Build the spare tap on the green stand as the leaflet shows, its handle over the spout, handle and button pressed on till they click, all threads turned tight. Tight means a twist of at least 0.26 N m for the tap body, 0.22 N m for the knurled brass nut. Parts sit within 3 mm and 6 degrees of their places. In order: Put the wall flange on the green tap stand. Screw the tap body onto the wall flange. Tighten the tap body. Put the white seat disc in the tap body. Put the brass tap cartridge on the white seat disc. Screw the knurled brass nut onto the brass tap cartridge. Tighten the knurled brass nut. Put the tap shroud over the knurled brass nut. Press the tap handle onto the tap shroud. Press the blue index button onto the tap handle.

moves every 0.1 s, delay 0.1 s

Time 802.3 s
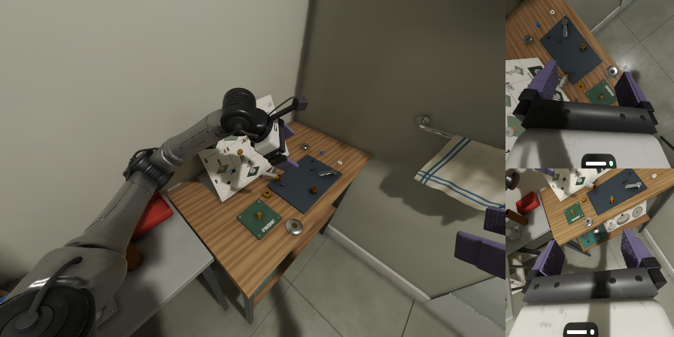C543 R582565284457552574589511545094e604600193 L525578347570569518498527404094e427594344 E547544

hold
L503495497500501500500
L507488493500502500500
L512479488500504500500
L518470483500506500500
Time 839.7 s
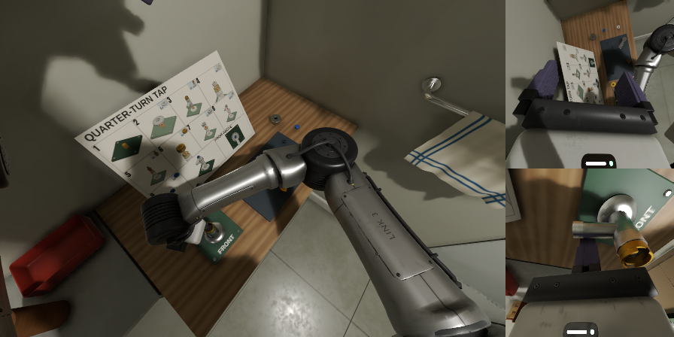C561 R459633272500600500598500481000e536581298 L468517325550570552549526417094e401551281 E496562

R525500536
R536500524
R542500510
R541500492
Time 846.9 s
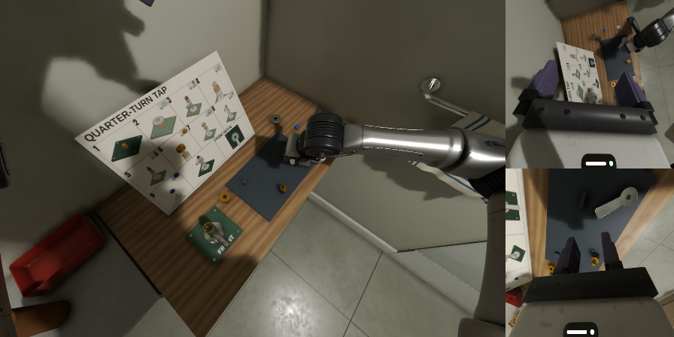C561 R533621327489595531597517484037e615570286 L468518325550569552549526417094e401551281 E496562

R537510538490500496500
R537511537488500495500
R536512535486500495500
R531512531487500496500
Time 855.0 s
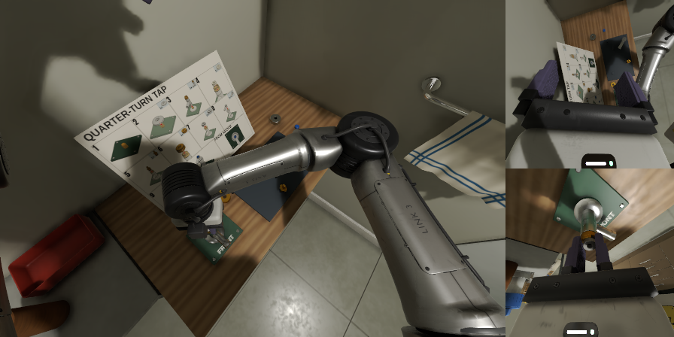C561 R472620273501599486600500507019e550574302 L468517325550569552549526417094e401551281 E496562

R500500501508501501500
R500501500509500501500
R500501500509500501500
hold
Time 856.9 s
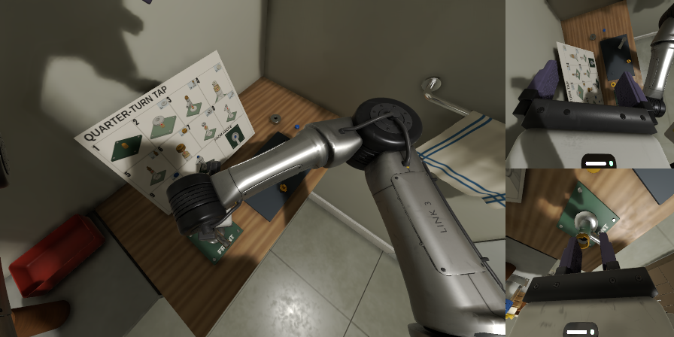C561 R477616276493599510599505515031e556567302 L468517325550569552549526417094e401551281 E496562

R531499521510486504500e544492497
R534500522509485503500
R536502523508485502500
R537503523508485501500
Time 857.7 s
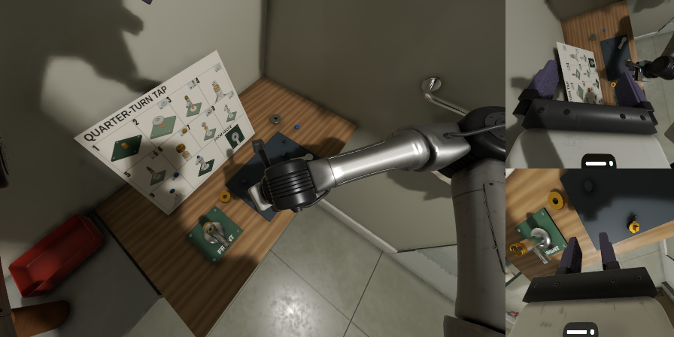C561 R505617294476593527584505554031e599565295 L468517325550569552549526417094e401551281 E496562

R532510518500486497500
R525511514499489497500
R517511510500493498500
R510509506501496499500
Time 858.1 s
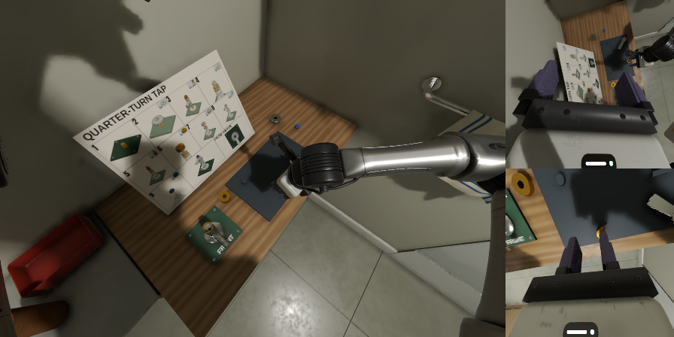C561 R521621304475594522568501573031e613566286 L468517325550569552549526417094e401550281 E496562

R504506503
R501504501e501497500
Re501498500
hold
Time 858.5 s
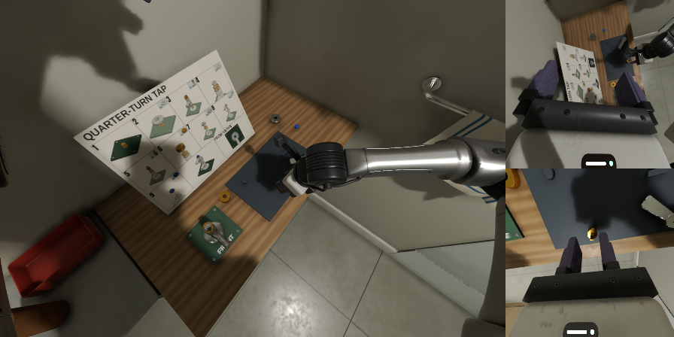C561 R524625305474594522566500575031e616568285 L468517325550570552549526417094e401551281 E496562

hold
hold
hold
hold
hold
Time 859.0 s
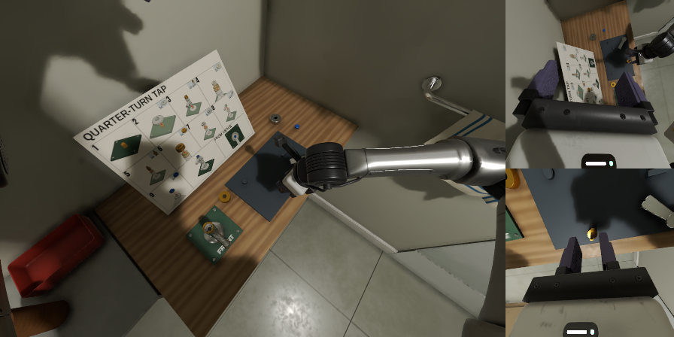C561 R524624305474594522566500575031e616567285 L468517325550569552549526417094e401550281 E496562

R500502500500502500500
R500503501500505500500
R499504501500508500500
R499504502500511500500
R499505502500514500500
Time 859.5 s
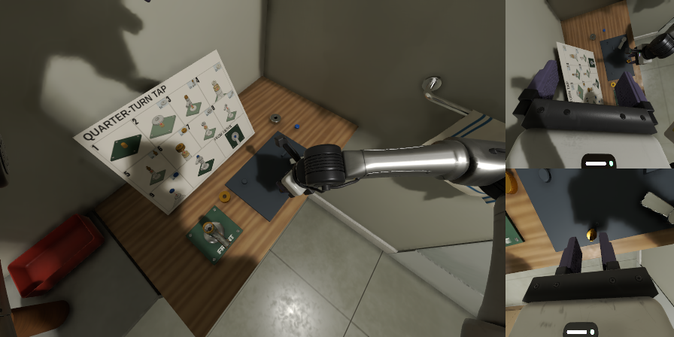C561 R524625306476594523569500572031e615568286 L468517325550569552549526417094e401550281 E496562

R500506503500514500500
R499510503500512500500
R499513503500509500500
R499514502501505500500e494505503
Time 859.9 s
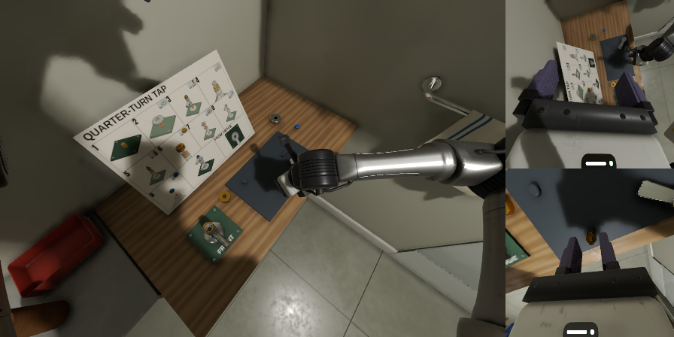C561 R523628307481594528583500555031e612571287 L468517325550570552549526417094e401550281 E496562

R499513502e496504502
R499510502
R499507501
hold
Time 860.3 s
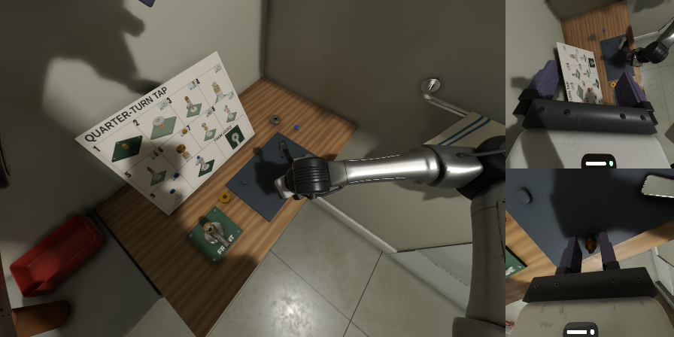C561 R523635308482594530586500552031e611574288 L468518325550569552549526417094e401551281 E496562

hold
R500500500500500500469
hold
hold
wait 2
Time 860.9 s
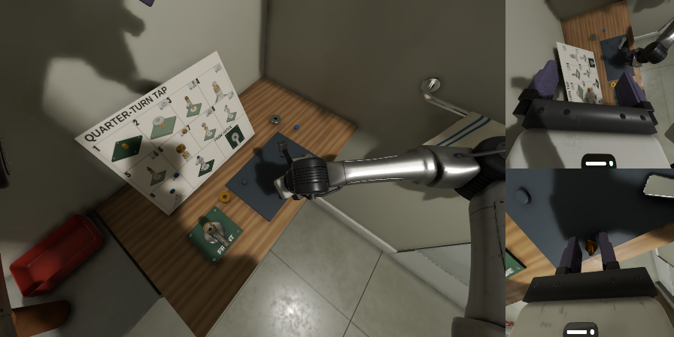C561 R523635308482594530586500552028e611575288 L468518325550569552549526417094e401551281 E496562

hold
hold
hold
hold
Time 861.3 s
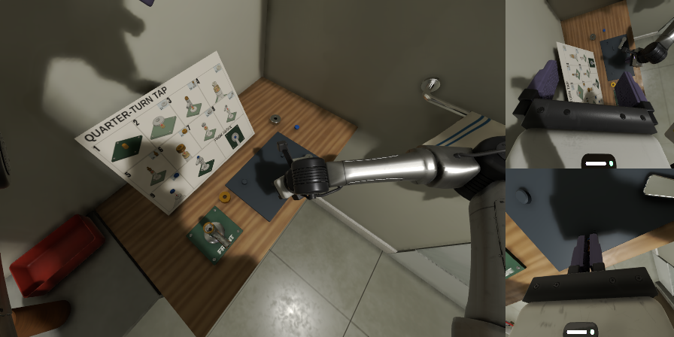C561 R523635308482594530586500552005e611575288 L468518325550569552549526417094e401551281 E496562

hold
R500491500
R499481499501499500500
R494472496504494498500
R486468492508488495500
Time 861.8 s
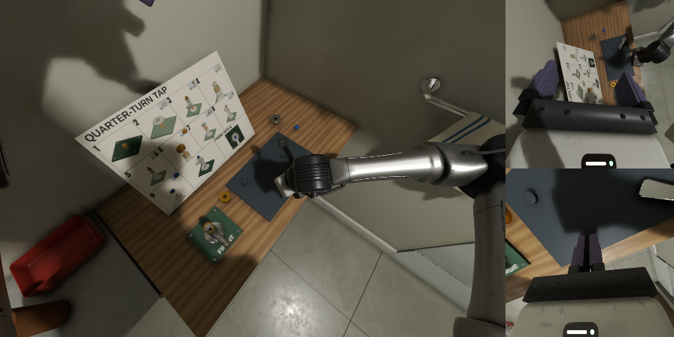C561 R522630307482594531585499553005e611573288 L468518325550569552549526417094e401551281 E496562

R475469486510479492500e475475514
R468475482510473490500e467474516
R466481479506469490500e465476515
R466486477502468489500e463479513
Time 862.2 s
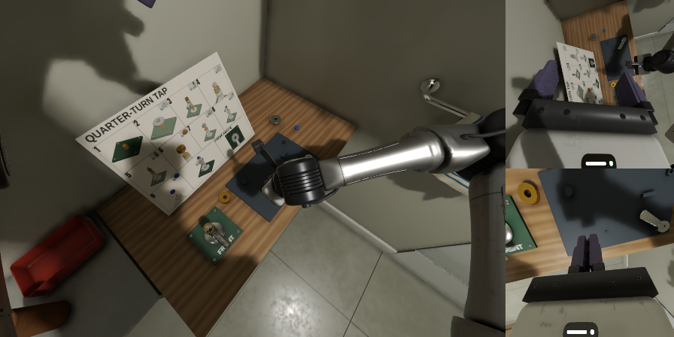C561 R511618301482591538561480577005e601562293 L468518325550570552549526417094e401550280 E496562

R466487478499468490500
R466491477497467491500
R467490477496466493500
R468493477495467494500
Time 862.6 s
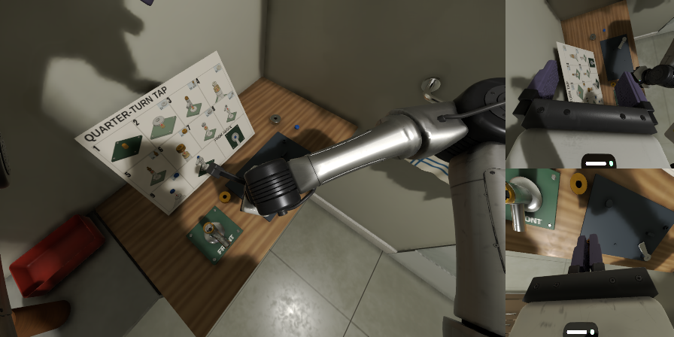C561 R496613291479594526514476596005e586555298 L468518325550570552549526417094e401551281 E496562

R469494477494467495500
R469495478491467497500e474501505
R470497479489468500500e476507504
R473498479487469501500
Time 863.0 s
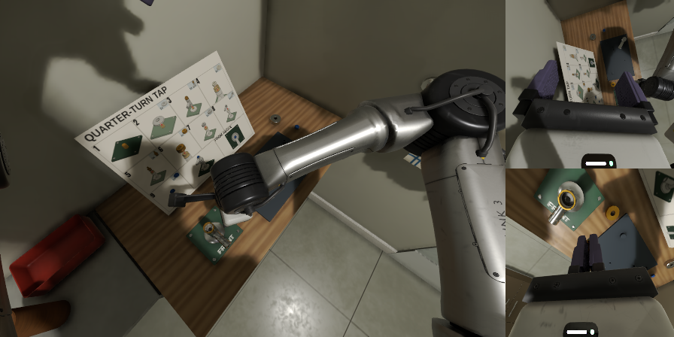C561 R483610281478597504465488593005e573553300 L468518325550570552549526417094e401551281 E496562

R477498481488472502500
R480500484489477504500
R484502488492483504500
R489503491496487503500
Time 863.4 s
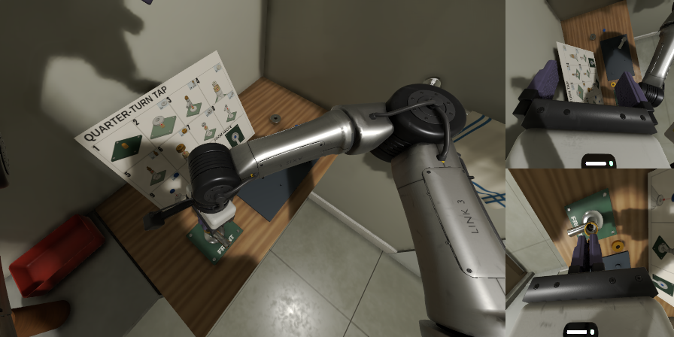C561 R473610273477595479432500574005e564560302 L468517325550570552549526417094e401551281 E496562

R494503495498492502500
R497503498499497501500
hold
hold
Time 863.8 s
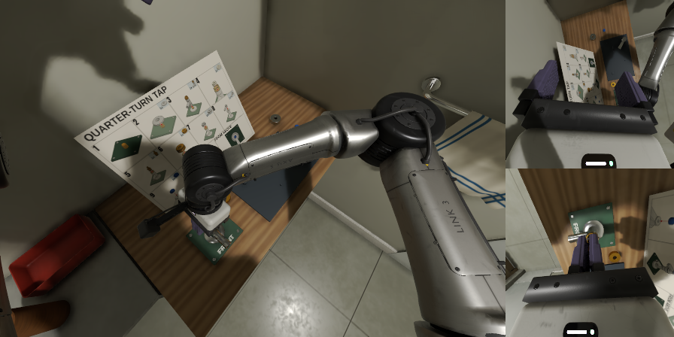C561 R471611271477594474425500566005e561564302 L468517325550570552549526417094e401551281 E496562

R500500500
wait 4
R500501500
R500504500
R500506500
R500506500
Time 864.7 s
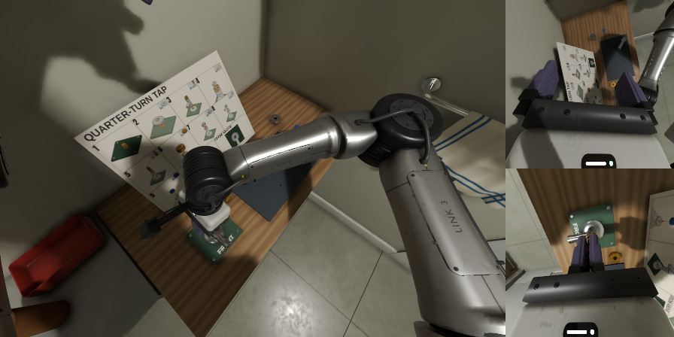C561 R471612271477594474425500567005e561565302 L468517325550569552549526417094e401551281 E496562

R500505500
R500505500
R500506500
R500506500
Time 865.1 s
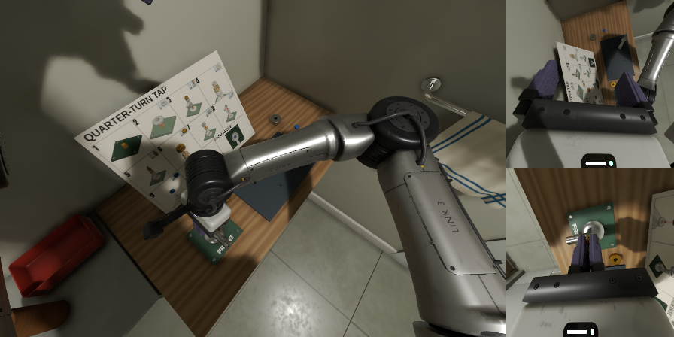C561 R471615271477594474425500567005e561566303 L468517325550569552549526417094e401551281 E496562

R500505500
R500505500
R500506500
R500506500
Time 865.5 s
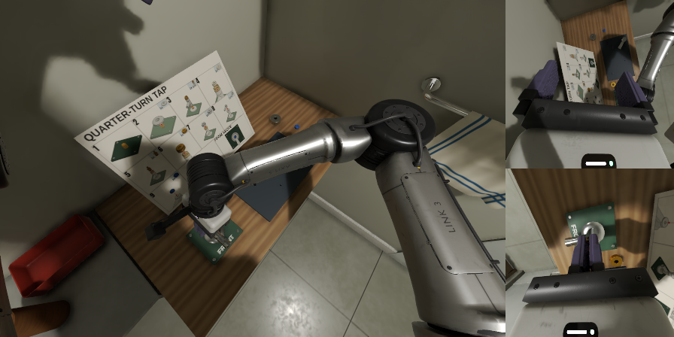C561 R471617271477594474425500567005e560568303 L468517325550569552549526417094e401551281 E496562

R500505500
R500500500
hold
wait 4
R500500501500506500500
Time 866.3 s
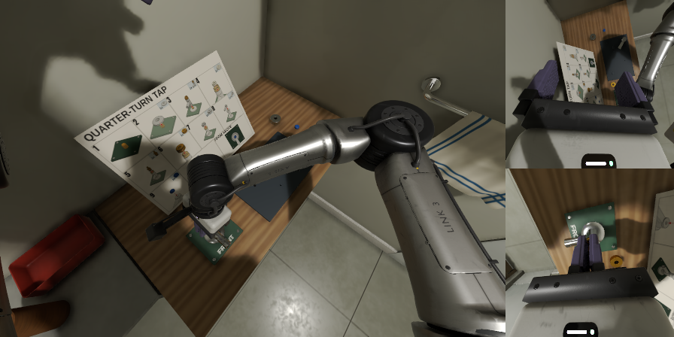C561 R471618271477594474425500567005e560568303 L468517325550569552549526417094e401551281 E496562

R500501501500511500500
R500501501500505500500
R501501500500496500500
R501501499500488500500
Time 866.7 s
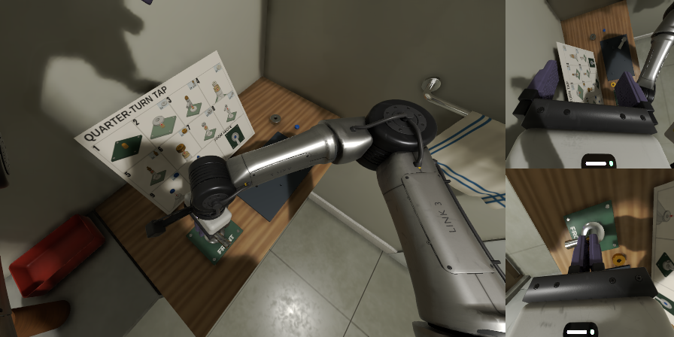C561 R470618271475594476430500572005e561568303 L468517325550569552549526417094e401551281 E496562

R501501499500484500500
R500501499500488500500
R500501500
R500500500500504500500
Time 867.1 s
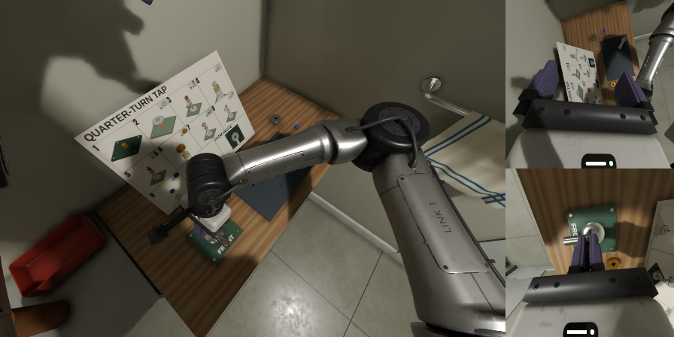C561 R471618271479594472419500559005e560569303 L468517325550570552549526417094e401551281 E496562

R500500501500512500500
R500500501500515500500
R500500501500512500500
R500501500500502499500
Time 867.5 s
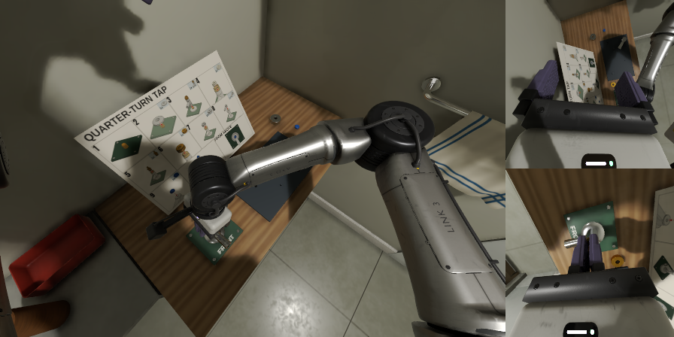C561 R470618271475594476429500571005e561569303 L468517325550569552549526417094e401551281 E496562

R501501500500493499500
R501501500500493500500
hold
R500500500500499500500
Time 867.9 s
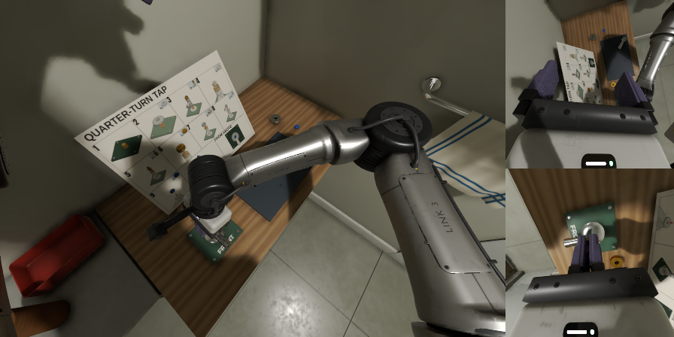C561 R471618271477594474425500567005e560569303 L468517325550570552549526417094e401551281 E496562

hold
hold
R500501500
R500502500
R500502500
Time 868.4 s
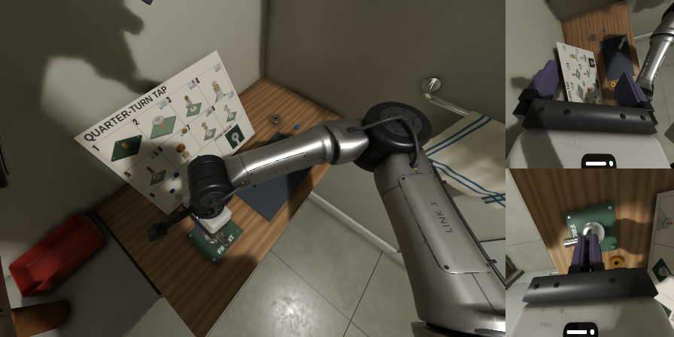C561 R471619271477594474425500566005e560569303 L468517325550569552549526417094e401551281 E496562

hold
hold
R500500500
hold
hold
hold
R500500500500500500511
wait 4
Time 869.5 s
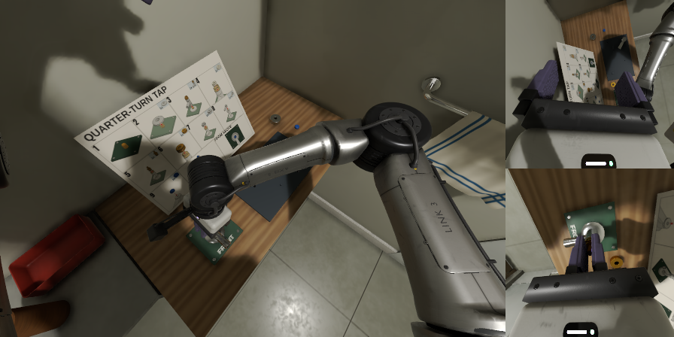C561 R471619271477594474425500566015e560569303 L468517325550569552549526417094e401551281 E496562

hold
R500497500
R500489500
R501483502502500500500
R501484507507499501500
